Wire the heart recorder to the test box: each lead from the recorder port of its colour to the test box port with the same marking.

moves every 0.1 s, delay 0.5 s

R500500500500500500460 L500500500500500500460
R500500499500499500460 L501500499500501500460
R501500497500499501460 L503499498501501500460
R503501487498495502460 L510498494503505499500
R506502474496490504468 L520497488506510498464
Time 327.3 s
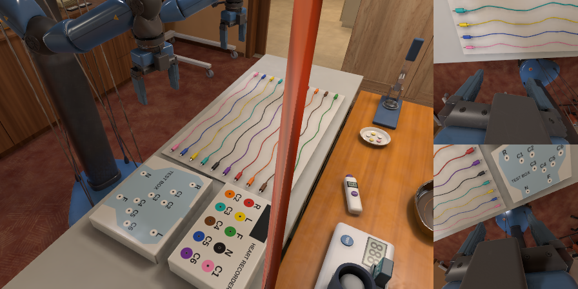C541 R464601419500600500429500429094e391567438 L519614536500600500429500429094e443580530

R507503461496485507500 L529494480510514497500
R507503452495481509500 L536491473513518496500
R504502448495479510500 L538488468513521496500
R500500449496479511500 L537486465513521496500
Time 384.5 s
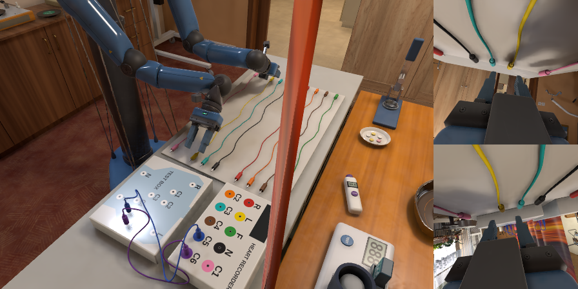C541 R483654423462557427588499453043e429610486 L566655553544558569416500554043e476621561

R500499500
hold
hold
hold
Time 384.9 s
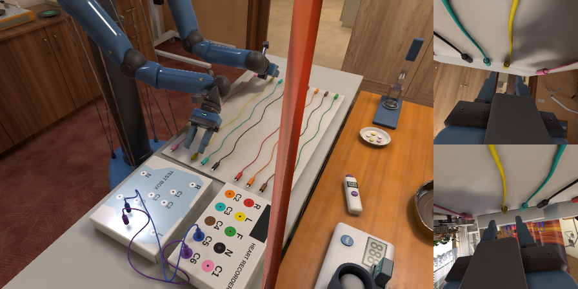C541 R483655423462557427588500453043e429610486 L566655553544557569416500554043e476621561

R500503499500500500488 L501502500500500500488
R501506499 L502506501
R501510499 L502511501500499500500
R500513500 L501513500
R500511500500501500500 L500511500
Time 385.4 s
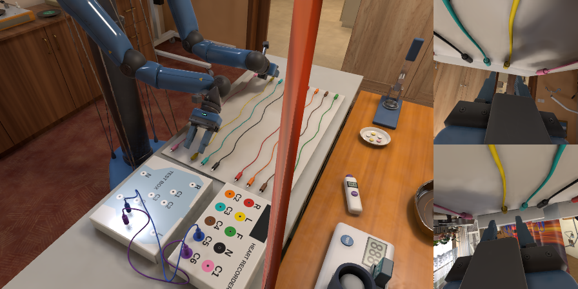C541 R483655423462557427588500453043e429610486 L566655553544557569416500554043e476621561

R501507500 L500507500
R500503500 L500503500
hold
hold
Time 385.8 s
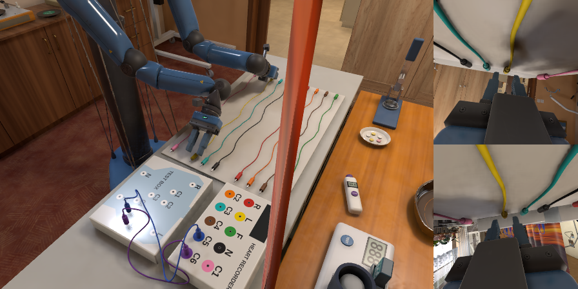C541 R483659422462557427588500453031e430609486 L566659553543557570415500553031e477620560

R500501500501500500469 L500501500500500500469
hold
hold
hold
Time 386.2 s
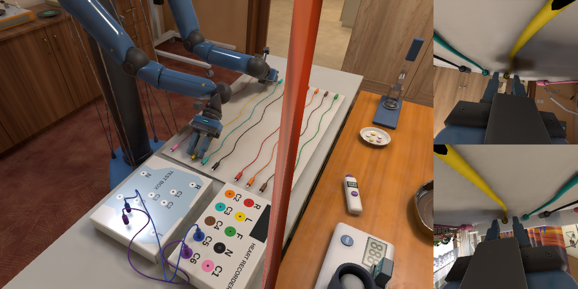C541 R483661422461557428588500453031e432608485 L566661553543557569415500553031e478620560

hold
hold
hold
hold
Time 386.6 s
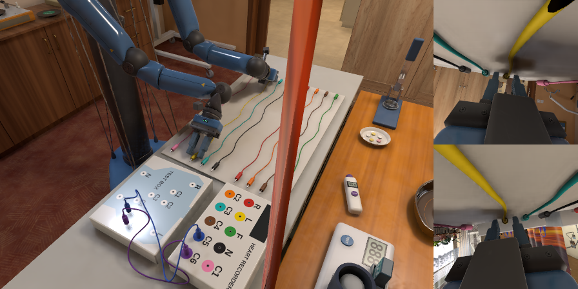C541 R484661422461558428588500453022e432608485 L566661553543557570415500553016e478620560

R500499500 L500499499
R501495502 L499495498
R503484505 L497484494
R505474508499500499500 L495475490
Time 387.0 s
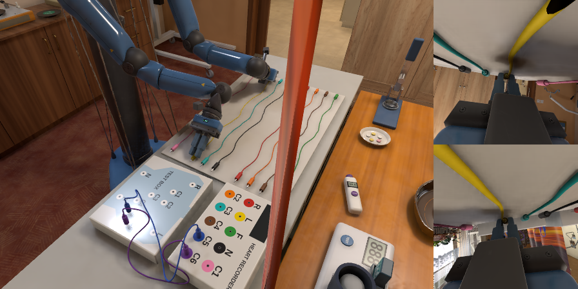C541 R484661422461558428588500453012e432608485 L566661553543557570415500553011e477620560

R505471507499503496500 L497473483497500500500
R505472504499506492500 L501478476494500499500
R505478497498510486500 L507489466490501499500
R503486491497513482500 L513499458486501499500
R501490487497515479500 L514503453484501499500
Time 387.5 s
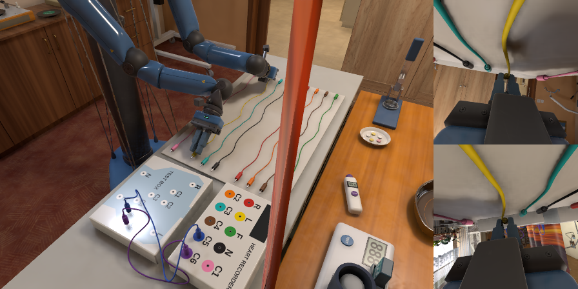C541 R485653425462558428588499452012e431609486 L565653549543558569415501553011e477620559

R500491487497517478500 L513503451482501500500
R500490487497517478500 L511501450482501500500
R501488487497517478500 L509499449482500500500
R500488487498517479500 L507497450482499501500
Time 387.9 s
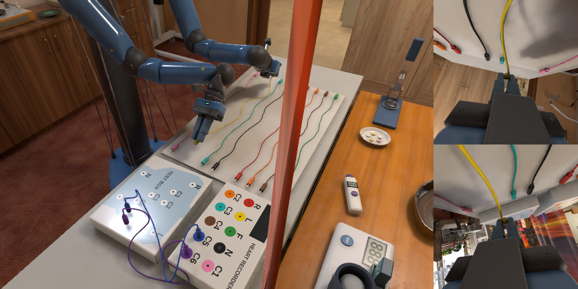C541 R487645423464564432576478439012e431608485 L569650533545568558416511553011e482617553

R500488487498517479500 L506495449482499502500
R500488487498517479500 L503493448482499503500
R500487487498517479500 L501491447482498503500
R499486487498518479500 L499488448482498503500
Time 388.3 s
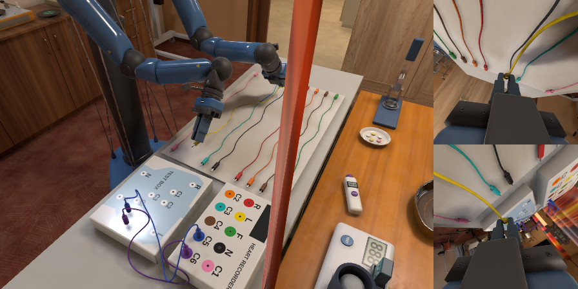C541 R487641418470572437550456426012e430608481 L573650514545580540416523549011e489611545

R499485487498518479500 L497485448482498504500
R499484488498518480500 L495483448482497506500
R498484487499518480500 L493481449482496506500
R498483487499518479500 L491478449482496507500
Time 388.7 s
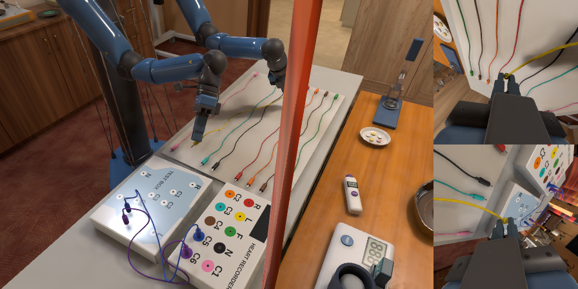C541 R487635412478578442512443419012e429608478 L575647491541589518414532539011e495603536

R497482487499518479500 L489476449483496508500
R497482488500518480500 L487473450483496508500
R496481488500518480500 L486470451483496509500
R496480488500519479500 L484467452483496510500
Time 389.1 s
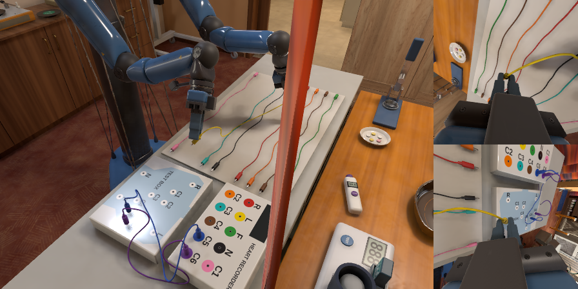C541 R487629406488582445472444422012e428607474 L573640468534594495409534526011e499595529

R496480488501518479500 L483466453484496511500
R495479488501518479500 L481464455484495511500
R494478489501518480500 L480461456485495512500
R494481491501515482500 L481464462487496512500
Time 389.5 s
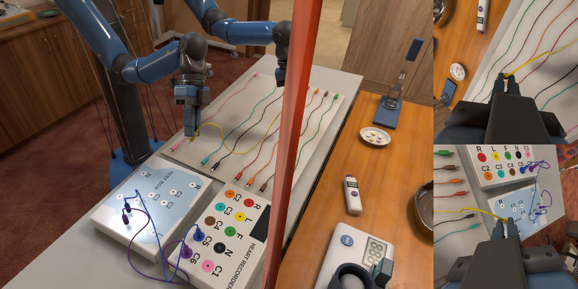C541 R485619400501584446431461439012e426607470 L566627442521593470404525510011e502585521

R495484492501513485500 L484468470489497510500
R497490495501508490500 L490480482493498506500
R499494498500504495500 L496490492496499503500
L499497498
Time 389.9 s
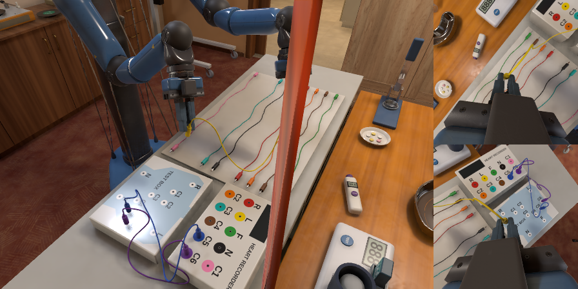C541 R483610395512583446409487460012e424607467 L558611422508586450400509499011e504574515

R500499500
hold
hold
hold
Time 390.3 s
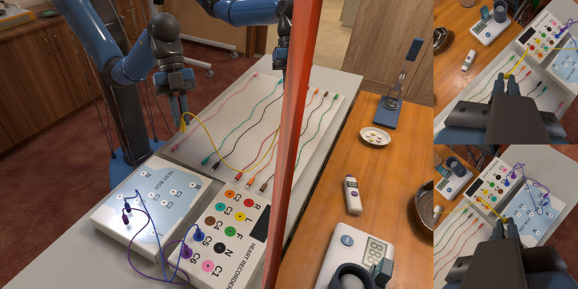C541 R482607393517582445404500471012e423607465 L554603415502582443400500496011e504568512

hold
hold
hold
hold
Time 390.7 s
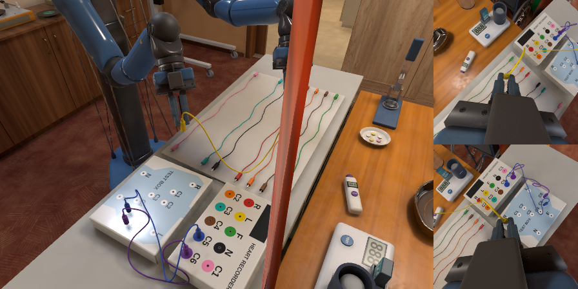C541 R482607393517582445404500470012e423607465 L554603415502582443400500496011e504568512

B501499500
B504493497
B509482494
R499501498501500500500 L499500498 B514472491
